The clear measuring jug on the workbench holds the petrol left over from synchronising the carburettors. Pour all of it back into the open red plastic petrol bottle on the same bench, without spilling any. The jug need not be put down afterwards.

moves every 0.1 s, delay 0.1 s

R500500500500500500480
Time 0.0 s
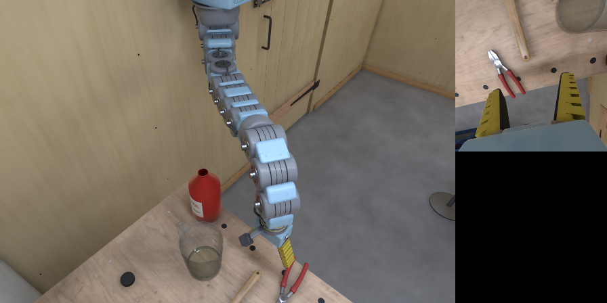C544 R525691349500600500425500566092e511623404

R500498499500496500500
R499493498499489500500
R498486497498482500500
R496484498498477500500
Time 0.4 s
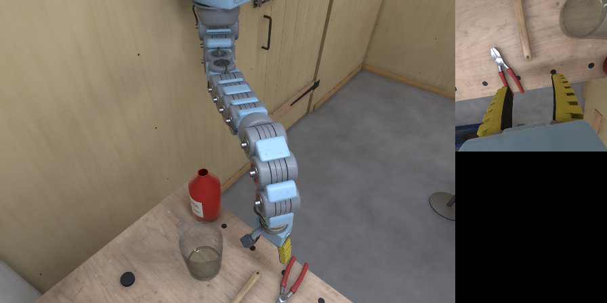C544 R525689349500600499418500557073e511621404

R495482497498474501500
R493483497498473501500e490473501
R492483498498472501500e487477502
R489483499499471501500e485490503
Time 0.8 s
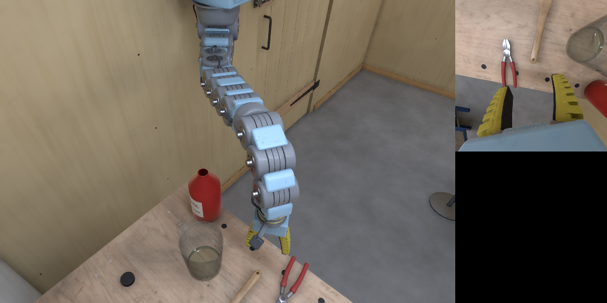C544 R523681347500600495402501519073e507615405

R488488500499471500500
R486490498499471500500
R483493499499471500500
R483495500499471500500
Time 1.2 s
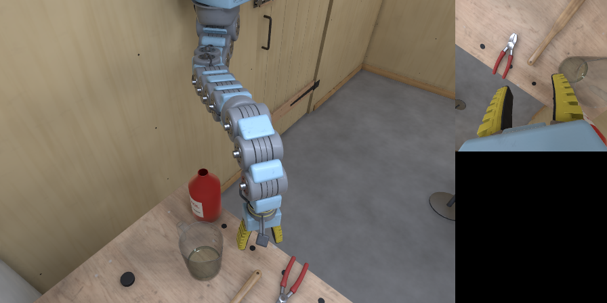C544 R517676347501600493403500474073e500612406

R480498502499471500500
R479499503499472501500
R478501504499472501500
R478501505500471501500
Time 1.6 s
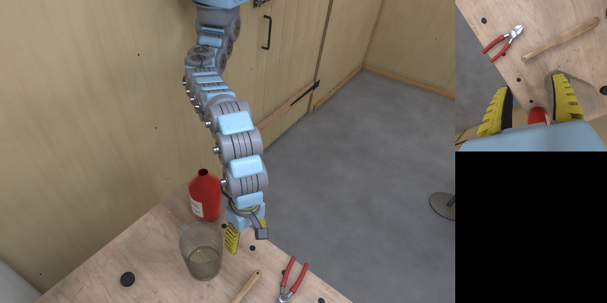C544 R508675348503600492424497435073e491613407

R476501506500471501500
R475501507500471501500
R474502508500471501500
R475501509500471501500
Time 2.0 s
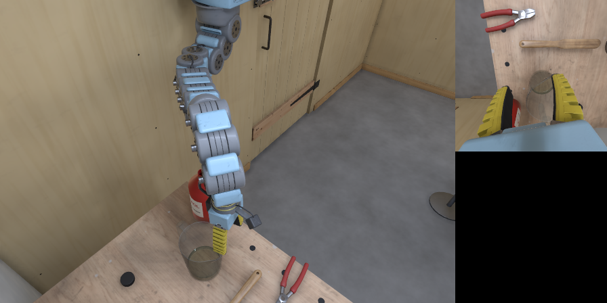C544 R497675351505600494460496408073e482615410

R473501510500471502500
R473501510501471502500
R473500511501471502500
R474498512501471502500
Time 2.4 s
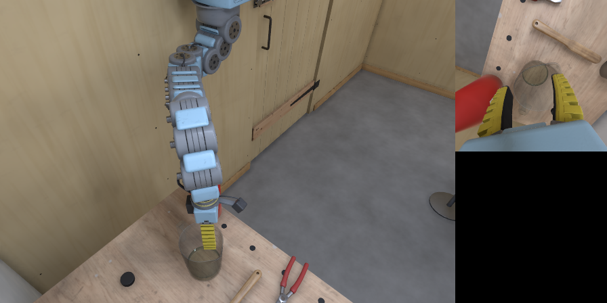C544 R485676355504600496505496400073e472615413

R473498513501471502500
R474498513501471502500
R476498512501473502500
R480498510501477502500
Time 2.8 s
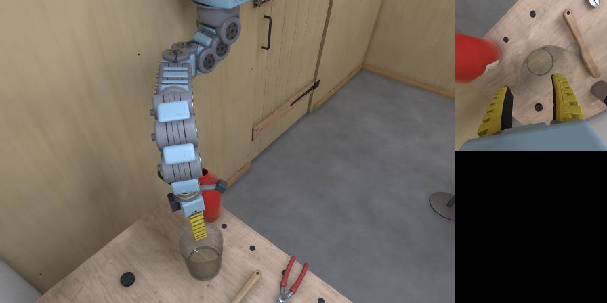C544 R473675361502600498548497412073e463614417

R483499509501481502500
R486499507501485501500
R492499505501490501500
R497499502
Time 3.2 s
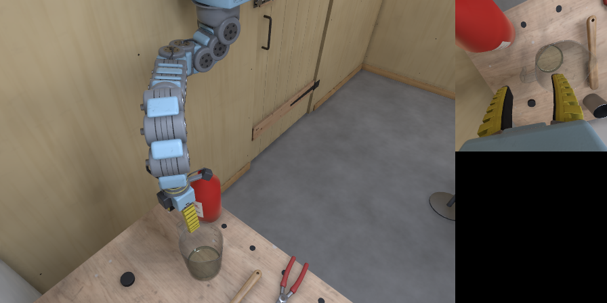C544 R466674364500600499570499428073e458613421

hold
hold
R500502500500500500495
R500512500
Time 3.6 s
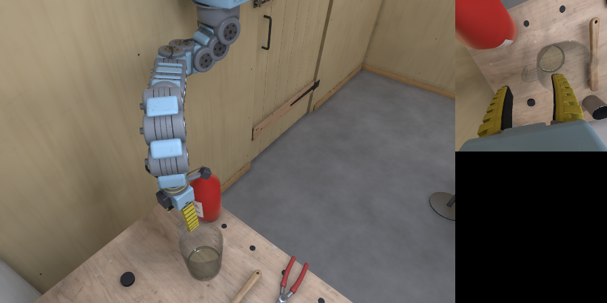C544 R466674365500600500571500430073e458613421

R500523500
R501532501
R501535500500501500500
R500533500
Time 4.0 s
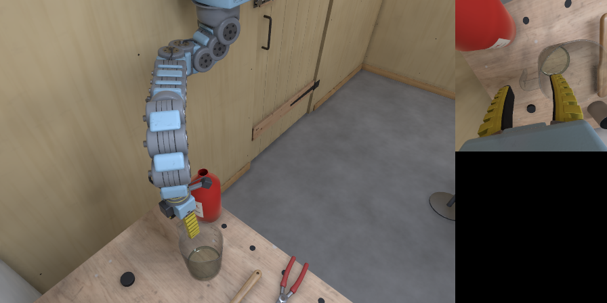C544 R466685365500600501571500429068e458617421

R500526499e500508501
R500517500
R500511500499500500500
hold
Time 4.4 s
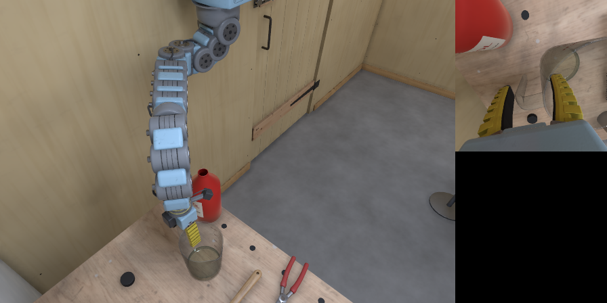C544 R466696365500600501570501429068e458621420

hold
hold
R501500500500500500460
R500500500500500500460
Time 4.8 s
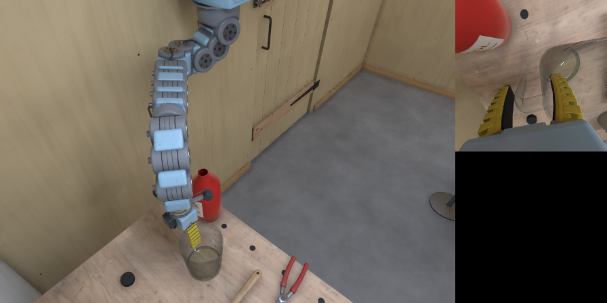C544 R466696365500600500571500429068e458622420

R500500500500500500460
R500500500500500500460
R501501500500500500490
R500502500500500500490
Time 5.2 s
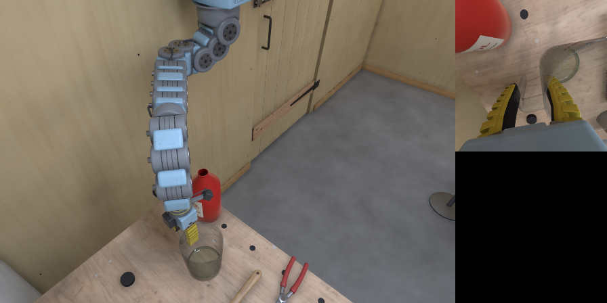C544 R466696365500600500571500429046e458622420

R500501500500500500490
R500498501501500500490
R500493501
R500486499
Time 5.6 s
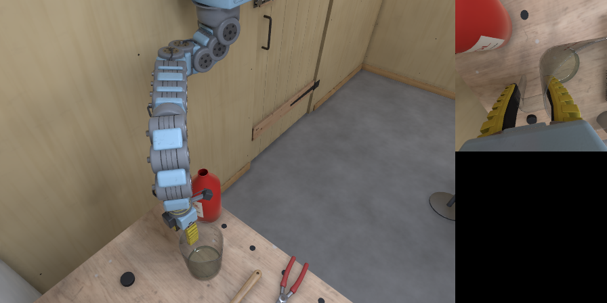C544 R466695365500600501571500429046e458622420

R501480498
R500478499
R500479500
R500487499
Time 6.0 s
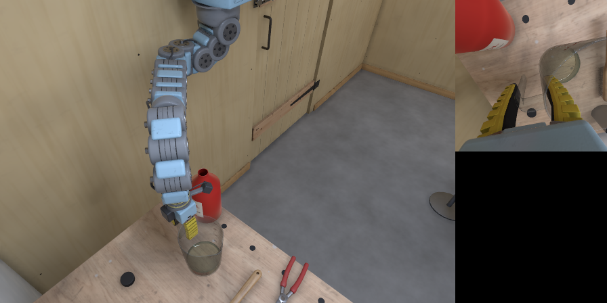C544 R466687365500600501571501429046e458618420

hold
Re501507502
R499498500499500500500
hold
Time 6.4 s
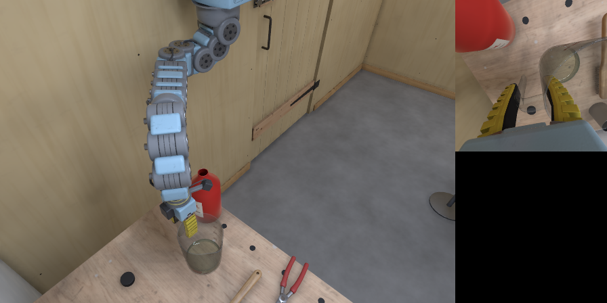C544 R467685364500600501571500429046e458618420

R499500500
hold
hold
R505495497498506500500
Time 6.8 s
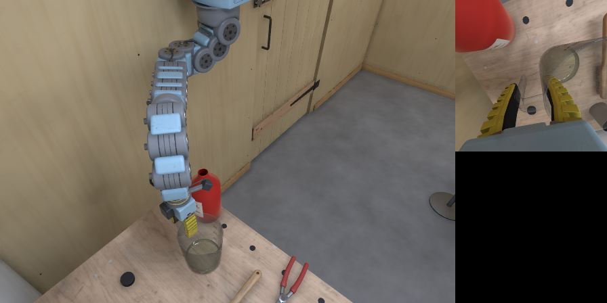C544 R466685365500600501571501429046e458619421

R510491494498512500500
R515488492498515500500
R518485490497518501500
R521484489496521501500
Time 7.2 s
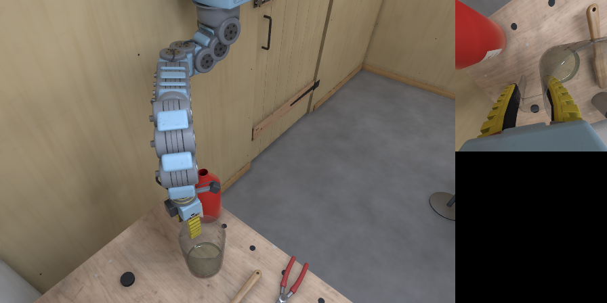C544 R471681362499600498556499417046e461617420

R522484488496522501500
R522484488497522501500
R523485488497523500500
R523487488497523500500
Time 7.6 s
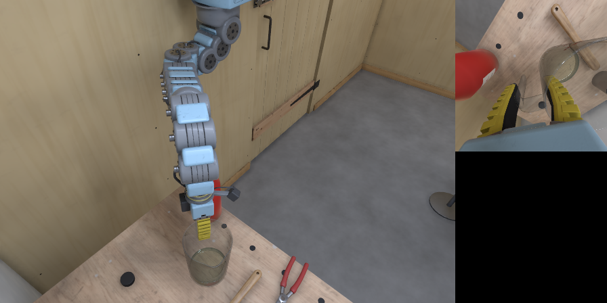C544 R481674357495600495524496403046e470614416

R523489489497522501500
R523490489497523501500
R522492489498523500500
R522494490498522500500e525494490
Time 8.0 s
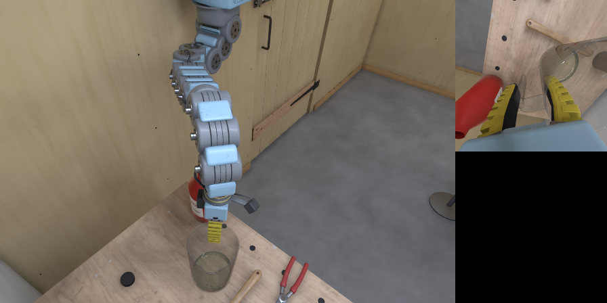C544 R491670353492600494488493401046e481610412

R521496492498522500500
R520497494499523499500
R519496493499523498500
R518496493498522496500
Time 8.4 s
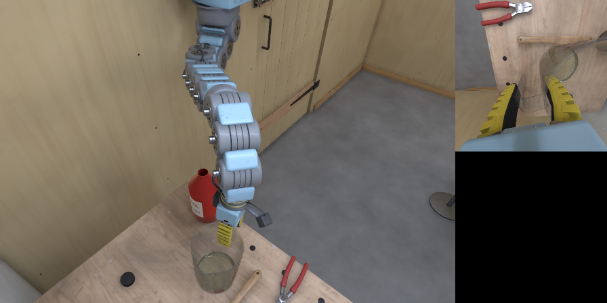C544 R500669349492600497453494412046e491606407

R517496495498522495500
R515495496499522494500
R514495495499521493500
R511494495499520492500
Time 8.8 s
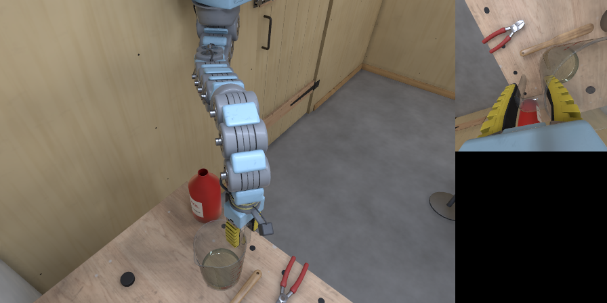C544 R508667347500600497426498433046e496604405

R510493495500520490500
R508492494500519489500
R506492494501519488500
R505492494501518486500
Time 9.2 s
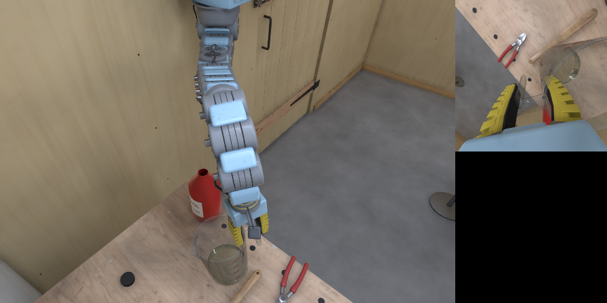C544 R512664345515599496410512459046e494605404

R503490493501517485500
R502490493502516484500
R501487492501516484500
R500487493501516484500
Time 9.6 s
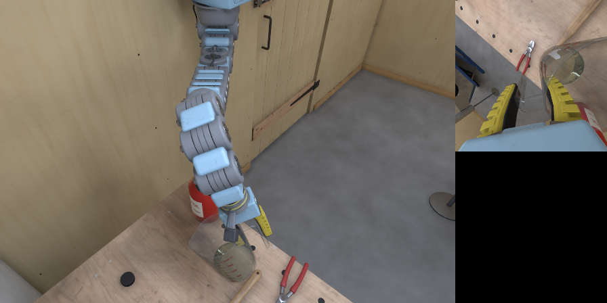C544 R514660342537592492408536485046e485607403

R499490495501515483500
R497490498500515482500
R496490501500515482500
R495492507500514484500e482537516
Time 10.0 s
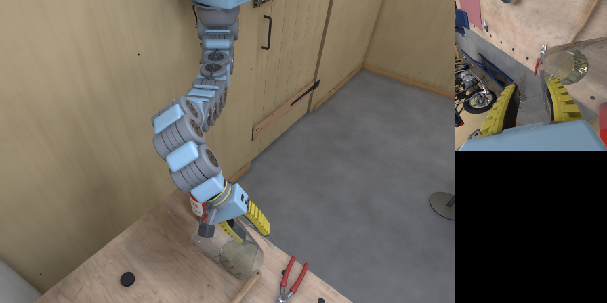C544 R513655341557580481419559507046e475620405

R494490511499513486500e482536519
R495488518498513488500e478536525
R493489526499512489500e475532530
R495489530499511489500
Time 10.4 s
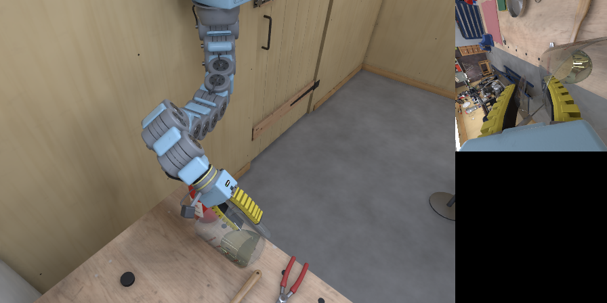C544 R510650347566567466436574521046e466636414

R493488534499511491500
R492486537499511492500
R491486539500511493500
R492488538500509494500
